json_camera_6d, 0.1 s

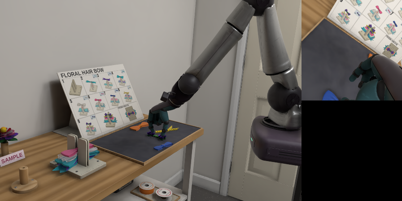R 26 119 1189, -6 97 25, -77 -21 61, 21, tips 15 22 124, 15 72 125, 6 43 74, -10 40 66, -21 39 60. Base. Camera 489, 5 -97 -25
{"arm": {"position": [0.026, 0.119, 1.189], "rotation": [-0.641, 0.159, -0.751, -0.766, -0.206, 0.610], "gripper": 0.021, "thumb": [0.015, 0.022, 0.124], "index": [0.015, 0.072, 0.125], "middle": [0.006, 0.043, 0.074], "ring": [-0.010, 0.040, 0.066], "little": [-0.021, 0.039, 0.060]}, "base": [0.000, 0.000, 0.000]}

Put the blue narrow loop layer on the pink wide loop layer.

{"arm": {"position": [0.067, 0.135, 1.218], "rotation": [-0.654, 0.159, -0.739, -0.755, -0.203, 0.624], "gripper": 0.021, "thumb": [0.015, 0.022, 0.124], "index": [0.015, 0.072, 0.126], "middle": [0.006, 0.043, 0.074], "ring": [-0.010, 0.040, 0.066], "little": [-0.021, 0.039, 0.059]}, "base": [0.000, 0.000, 0.000]}
